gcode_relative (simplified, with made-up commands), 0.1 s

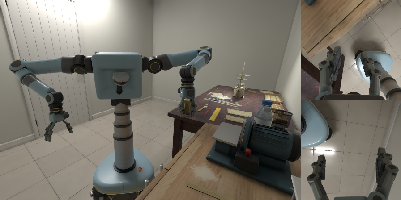R 261 -334 718, 19 6 -98, 81 -57 12, 104. L 375 375 869, 21 -2 -98, 4 -100 3, 47. Camera 1024 101 1153, -95 11 -28, 12 99 1

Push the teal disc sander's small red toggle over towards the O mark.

T1 G91 G1 X0.1 Y0.0 Z0.0
T2 G91 G1 X8.7 Y-2.5 Z8.3 A-0.1 B-3.0 C0.9 S20.3
